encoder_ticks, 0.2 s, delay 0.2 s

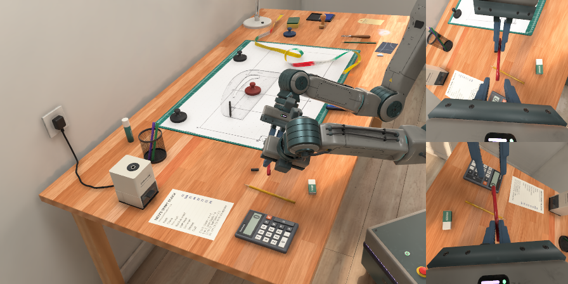R joints 28 -6 92 13 -88 -66, 711 -131 120, 51 32 -80, 84 -40 37, 8. L joints 48 -13 60 26 -96 -106, 746 -25 155, 8 -59 -80, -84 39 -38, 32. Torso joints 737. Camera 1067 736 832, -17 -80 -58, -95 29 -11
2367,1980,3095,2193,1052,1296,8,2596,1895,2733,2346,952,842,32,737

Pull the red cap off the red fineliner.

2367,1980,3096,2193,1052,1296,0,2590,1879,2688,2324,1002,828,32,737
